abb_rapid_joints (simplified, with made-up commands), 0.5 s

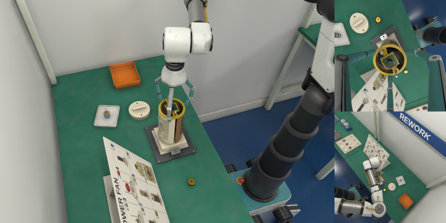R joints 69 49 -84 123 73 -89 -51, 479 -168 221, 0 0 -100, -55 84 0, 95, tips 0 -54 199, 46 26 200, -47 27 200. Torso joints 533. Base. Camera 701 428 979, -20 -60 -78, -96 29 3
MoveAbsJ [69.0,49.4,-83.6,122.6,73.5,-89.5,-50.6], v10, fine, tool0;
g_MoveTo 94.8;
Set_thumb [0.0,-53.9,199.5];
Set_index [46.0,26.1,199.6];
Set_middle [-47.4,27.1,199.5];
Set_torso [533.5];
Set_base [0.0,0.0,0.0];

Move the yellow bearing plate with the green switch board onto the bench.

MoveAbsJ [70.4,49.7,-82.5,123.5,75.4,-90.9,-50.4], v20, fine, tool0;
g_MoveTo 77.3;
Set_thumb [0.0,-39.7,198.4];
Set_index [30.7,18.2,198.5];
Set_middle [-31.8,18.0,198.4];
Set_base [0.0,0.1,0.0];
